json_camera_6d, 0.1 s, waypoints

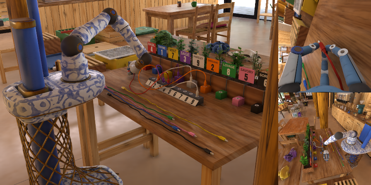R -60 -133 2066, -40 26 88, 31 94 -14, 12, tips 0 -25 147, 9 5 148, -6 3 147. Base. Camera 1505, -4 -92 -38
{"arm": {"position": [-0.060, -0.133, 2.066], "rotation": [0.862, -0.220, 0.456, 0.312, 0.940, -0.136], "gripper": 0.012, "thumb": [0.000, -0.025, 0.147], "index": [0.009, 0.005, 0.148], "middle": [-0.006, 0.003, 0.147]}, "base": [0.000, 0.000, 0.000]}

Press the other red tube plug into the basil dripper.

{"arm": {"position": [-0.061, -0.140, 2.063], "rotation": [0.862, -0.215, 0.459, 0.310, 0.940, -0.140], "gripper": 0.000, "thumb": [0.000, -0.021, 0.147], "index": [0.003, 0.002, 0.147], "middle": [-0.004, 0.003, 0.146]}, "base": [0.000, 0.000, 0.000]}
